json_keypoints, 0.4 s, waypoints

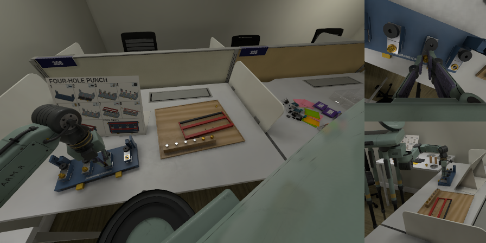R 567 114 72, -1 1 -100, 8 -100 -1, 11. Base. Head -32 48. Camera 223 -42 543, 57 -36 -74, -53 -85 0
{"arm": {"points": [567.3, 113.0, 192.0, 565.5, 129.2, 72.1, 568.0, 98.5, 71.9]}, "base": [0.0, 0.0, 0.000], "head": [-0.560, 0.838]}

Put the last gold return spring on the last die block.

{"arm": {"points": [567.4, 112.4, 198.6, 565.4, 132.1, 78.7, 568.5, 94.1, 78.5]}}
